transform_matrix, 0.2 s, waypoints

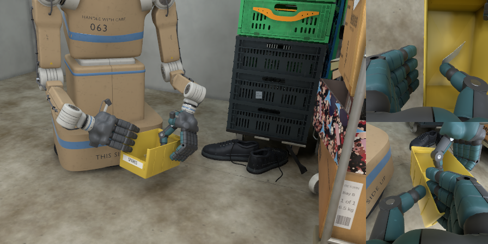R 431 3 235, -7 87 -49, 95 20 22, 0, tips 0 -15 178, 43 8 182, 14 8 182, -14 8 182, -43 8 182. L 504 165 180, 18 -42 -89, -86 -50 6, 48, tips 0 42 180, 43 -32 184, 14 -32 184, -14 -32 184, -43 -32 184. Camera 1664 -363 828, -83 41 -37, 42 91 5
right matrix: -0.292 0.954 -0.066 0.431 0.453 0.199 0.869 0.003 0.843 0.224 -0.490 0.235; gripper: 0.000; thumb: 0.000 -0.015 0.178; index: 0.043 0.008 0.182; middle: 0.014 0.008 0.182; ring: -0.014 0.008 0.182; little: -0.043 0.008 0.182
left matrix: 0.474 -0.861 0.182 0.504 -0.756 -0.504 -0.417 0.165 0.451 0.060 -0.891 0.180; gripper: 0.048; thumb: 0.000 0.042 0.180; index: 0.043 -0.032 0.184; middle: 0.014 -0.032 0.184; ring: -0.014 -0.032 0.184; little: -0.043 -0.032 0.184

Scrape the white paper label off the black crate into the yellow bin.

right matrix: -0.299 0.952 -0.062 0.431 0.437 0.194 0.878 0.004 0.849 0.235 -0.474 0.235; thumb: 0.000 -0.003 0.175; index: 0.043 0.001 0.179; middle: 0.014 -0.006 0.175; ring: -0.014 -0.004 0.175; little: -0.043 -0.003 0.176
left matrix: 0.471 -0.863 0.181 0.504 -0.759 -0.501 -0.415 0.165 0.449 0.058 -0.892 0.181; gripper: 0.049; thumb: 0.000 0.044 0.180; index: 0.043 -0.032 0.183; middle: 0.014 -0.032 0.183; ring: -0.014 -0.032 0.183; little: -0.043 -0.032 0.183
